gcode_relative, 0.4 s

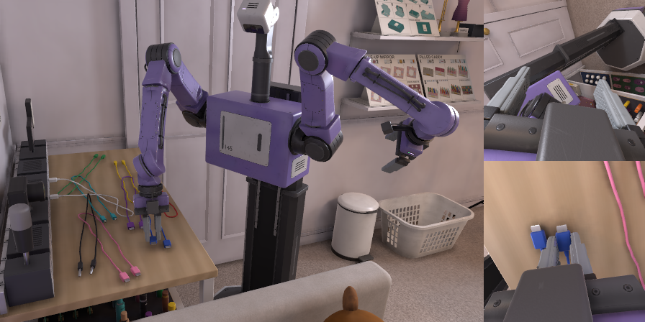R 472 -64 34, 12 16 -98, 81 -59 0, 20. L 35 438 304, -48 -57 -67, 69 24 -69, 94. Base. Camera 1177 722 675, -77 -53 -36, -59 81 5

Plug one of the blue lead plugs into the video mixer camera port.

T1 G91 G1 X-9.2 Y-72.1 Z32.0 A0.1 B-0.3 C-9.1 S0.0
